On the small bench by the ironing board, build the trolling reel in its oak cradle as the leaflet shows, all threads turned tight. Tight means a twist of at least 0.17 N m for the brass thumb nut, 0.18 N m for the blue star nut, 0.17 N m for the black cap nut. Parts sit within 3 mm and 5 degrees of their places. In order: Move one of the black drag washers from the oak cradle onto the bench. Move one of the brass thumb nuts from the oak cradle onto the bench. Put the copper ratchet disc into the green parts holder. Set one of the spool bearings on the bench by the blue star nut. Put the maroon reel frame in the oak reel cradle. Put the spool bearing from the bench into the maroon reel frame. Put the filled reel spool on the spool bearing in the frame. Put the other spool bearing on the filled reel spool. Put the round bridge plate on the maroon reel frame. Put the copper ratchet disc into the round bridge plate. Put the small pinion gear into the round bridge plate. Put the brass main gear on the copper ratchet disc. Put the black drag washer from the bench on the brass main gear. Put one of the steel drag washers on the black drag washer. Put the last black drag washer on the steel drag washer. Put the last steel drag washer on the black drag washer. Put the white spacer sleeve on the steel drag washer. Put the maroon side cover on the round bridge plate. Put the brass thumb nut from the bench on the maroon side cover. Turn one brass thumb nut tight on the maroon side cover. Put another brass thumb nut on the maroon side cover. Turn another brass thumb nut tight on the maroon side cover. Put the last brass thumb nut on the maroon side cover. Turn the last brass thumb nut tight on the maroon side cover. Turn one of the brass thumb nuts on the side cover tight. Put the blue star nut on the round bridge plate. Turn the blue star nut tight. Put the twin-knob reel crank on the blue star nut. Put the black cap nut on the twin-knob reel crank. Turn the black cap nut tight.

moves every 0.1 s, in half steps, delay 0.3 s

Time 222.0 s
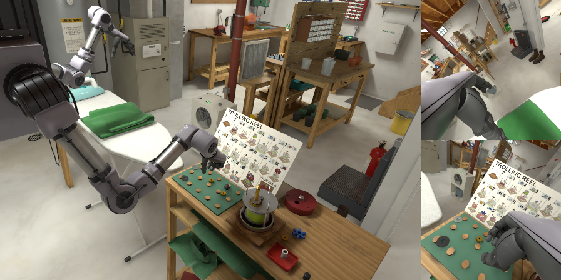C531 R510669477483598510558502581023t515528625i522566625m505566625r489540566l473538559e443646406 L393595620500600500427500431096t515512623i526395624m505394625r484394622l460398603e348609562

R451542547505474503500
R471540529504484501500
R490524510
R496510503
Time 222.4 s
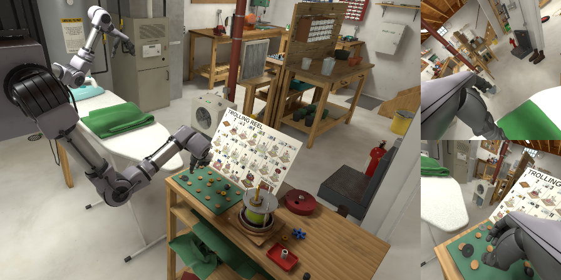C531 R496678491476597509535500594023t515528625i522566625m505566625r489540566l473538559e436649418 L393595620500600500427500431096t515512623i526395624m505394625r484394622l460398603e348609562

hold
hold
hold
hold
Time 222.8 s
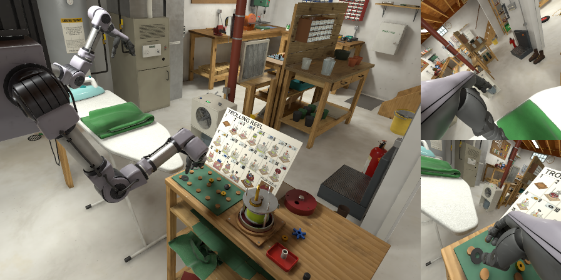C531 R492683495475596509528498596023t515528625i522566625m505566625r489540566l473538559e434649421 L393595620500600500427500431096t515512623i526395624m505394625r484394622l460398603e348609562

hold
R496516501501500504500
R492532501501500506500
R488542502503500506500
R487542504503502504500
R489536504
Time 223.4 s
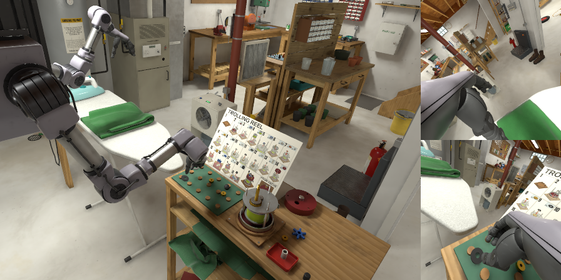C531 R492684495474596509528498596023t515528625i522566625m505566625r489540566l473538559e434649421 L393595620500600500427500431096t515512623i526395624m505394625r484394622l460398603e348609562

R492524503500500502500
R498510500
hold
R500500500
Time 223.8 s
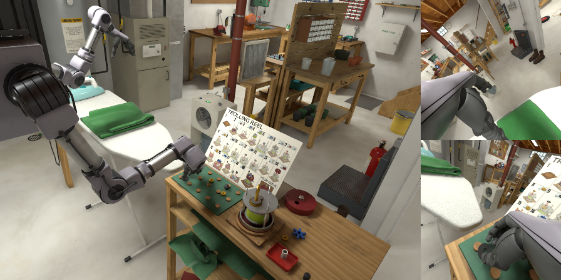C531 R489693495471595511529498596023t515528625i522566625m505566625r489540566l473538559e432650420 L393595620500600500427500431096t515512623i526395624m505394625r484394622l460398603e348609562

Rt500504500i500497500m500497500
Rt500506500i500495500m500495500
Rm500498500
Rt500504499i500499500
Rt500508498i500498499m500498499r500500499l500500499
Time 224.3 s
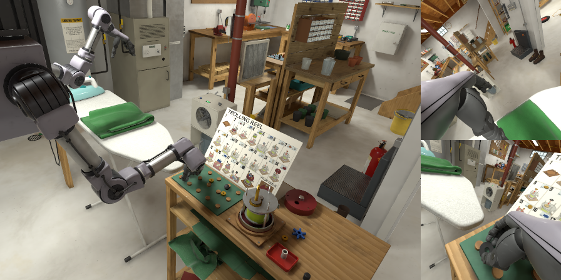C531 R489694495471595511529498596021t515529625i522565625m505565625r489540566l473538559e432650421 L393595620500600500427500431096t515512623i526395624m505394625r484394622l460398603e348609562

Rt501512496i500496498m500495498r500500497l500500497
Rt501514496i500495498m500494498
Rt501513496r500500497
Rr500500497l500500498
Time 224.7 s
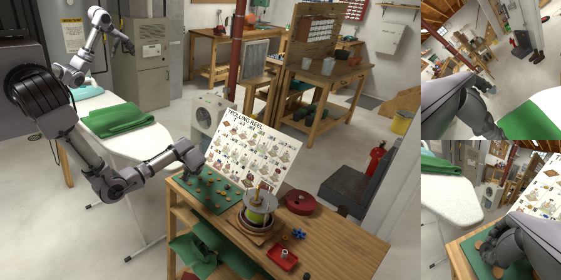C531 R489694495471595511529498596019t515529625i522563625m505565626r489540566l473538559e432650421 L393595620500600500427500431096t515512623i526395624m505394625r484394622l460398603e348609562

Rl500500498
Rr500500497l500500498
R500490500r500501497l500501498
R500470500
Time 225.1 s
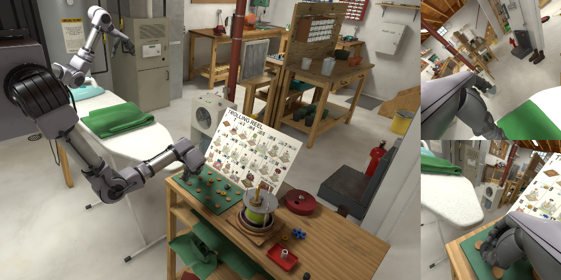C531 R489694495471595511529498596018t514530625i522562625m505565626r489540561l473538556e432650421 L393595620500600500427500431096t515512623i526395624m505394625r484394622l460398603e348609562

R509448492500500498500r500501497l500501498
R525436478499498496500
R544434458499496494500
R561440443497494494500r500501499l500501499
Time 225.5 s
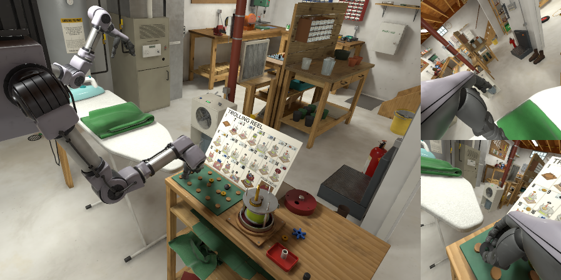C531 R489690495471595511529498596018t514530625i522562625m505565626r488541558l473538553e432650420 L393595620500600500427500431096t515512623i526395624m505394625r484394622l460398603e348609562

R572444433497494492500
R575446430496494490500
R573448431498494490500
R573448431499494492500
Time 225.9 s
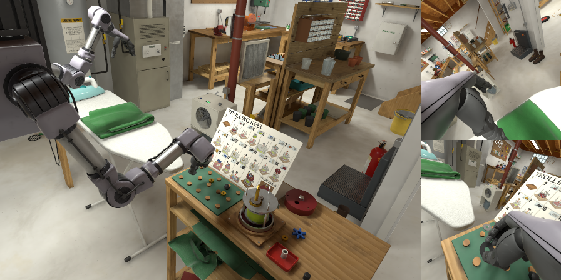C531 R499677486475596509526498597018t514530625i522562625m505565626r488542556l472539552e440647414 L393595620500600500427500431096t515512623i526395624m505394625r484394622l460398603e348609562

R573448429497494492500
R575446430496494490500
R573448431496494490500
R573448431496496490500
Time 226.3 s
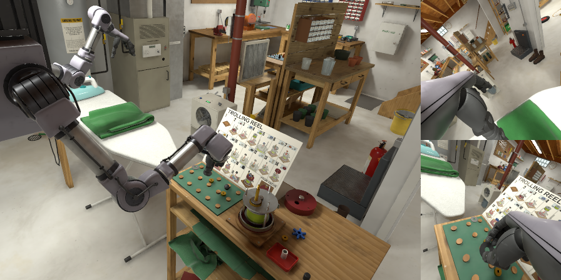C531 R514666471481598506521498598018t514530625i522562625m505565626r488542556l472540551e454639401 L393595620500600500427500431096t515512623i526395624m505394625r484394622l460398603e347609562

R573448431496496490500
R571448431496494490500
R571448431498494490500
R573446431496494490500
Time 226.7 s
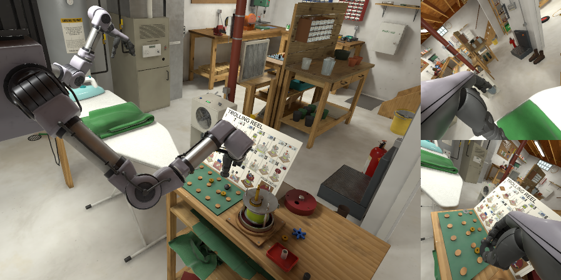C531 R530655457488599503518499598018t514530625i522562625m505565626r488542556l472540551e465628392 L393595620500600500427500431096t515512623i526395624m505394625r484394622l460398603e347609562

R573450431496494490500
R573450431496494490500
R557474444497496492500
R533510470
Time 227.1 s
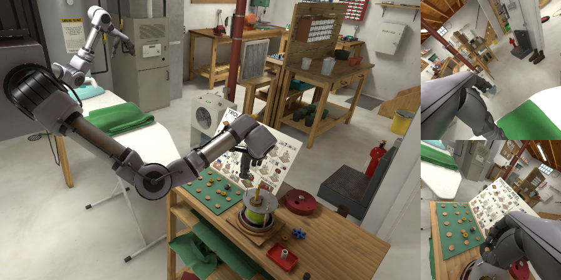C531 R546644442494600501513500599018t514530625i522562625m505565626r488542556l472540551e474616390 L393595620500600500427500431096t515512623i526395624m505394625r484394622l460398603e348609562

R509532490
R502522498
R502506500
R500500502500500498500
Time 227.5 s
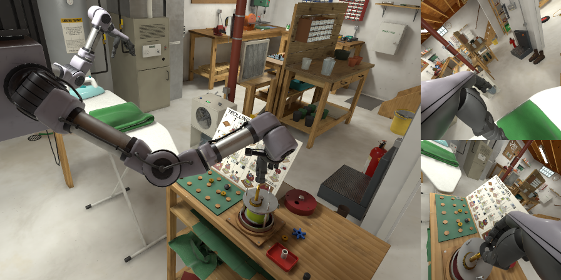C531 R556641432498600500511501599018t514530625i522562625m505565626r488542556l472540551e480607393 L393595620500600500427500431096t515512623i526395624m505394625r484394622l460398603e348609562

hold
hold
hold
hold
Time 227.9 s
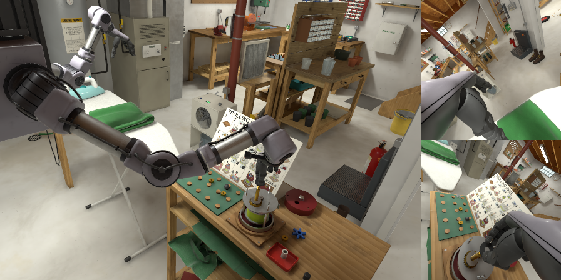C531 R556643432499600499510501599018t514530625i522562625m505565626r488542556l472540551e479608393 L393595620500600500427500431096t515512623i526395624m505394625r484394622l460398603e348609562

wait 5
R500504500497498505500
R500508500495498507500
R500512502
R498518498498500502500
R498526500
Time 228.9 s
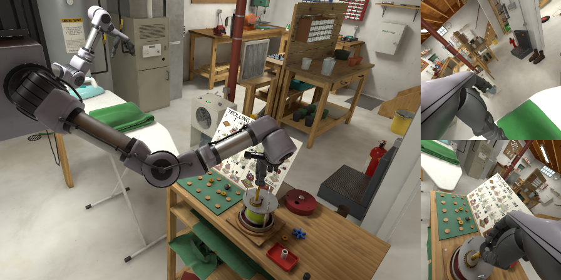C531 R556643432498600498510502599018t514530625i522562625m505565626r488542556l472540551e479608394 L393595620500600500427500431096t515512623i526395624m505394625r484394622l460398603e348609562

R500532500
R500538500
R500540500
R500546500
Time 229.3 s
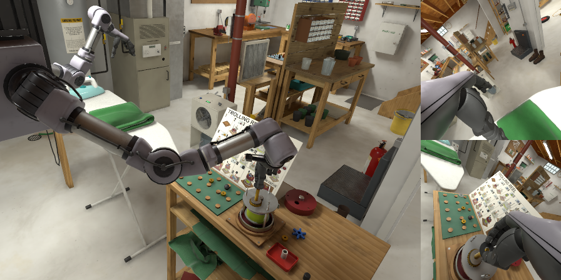C531 R555647432496600497510504599018t514530625i522562625m505565626r488542556l472540551e480608397 L393595620500600500427500431096t515512623i526395624m505394625r484394622l460398603e348609562

R500550500
R500542500
R500526500r500501500l500501499
R500512500t502508498i500498500m500496498r500500502l500500501
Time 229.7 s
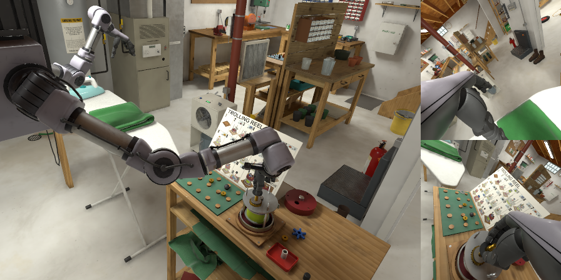C531 R555655432495600497510504599018t514530625i522562625m505565626r488542556l472540551e479610398 L393595620500600500427500431096t515512623i526395624m505394625r484394622l460398603e348609562

Rt501502499i500502500m500499499r500498506l500499504
Rt501497500i500504501m500501499r500498507l501498508
Rt501496500i500505501
Rt501495500m500502500r500499505
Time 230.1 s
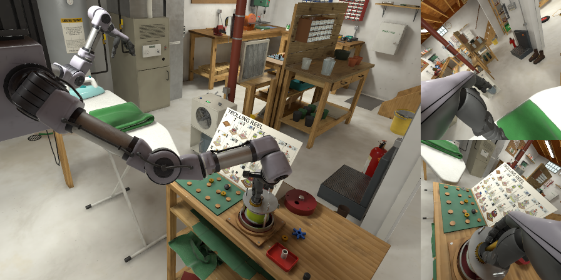C531 R555662432496600497510504599018t514530625i522562625m505565626r488543556l472540551e479611400 L393595620500600500427500431096t515512623i526395624m505394625r484394622l460398603e348609562

Rt500498500m500501500
hold
hold
R500478500
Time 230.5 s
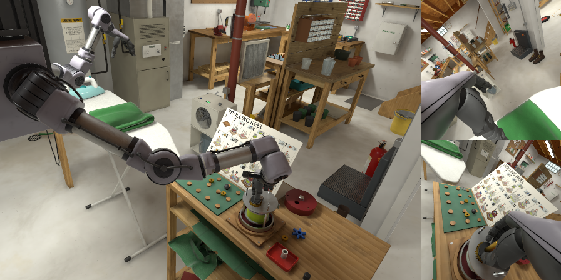C531 R555662432496600497510504599024t515527624i522567626m505566625r489540564l473538559e479611400 L393595620500600500427500431096t515512623i526395624m505394625r484394622l460398603e348609562

R500450500
R502424500
R498412502t500501500i500499499
R484424515500496500500m500499500
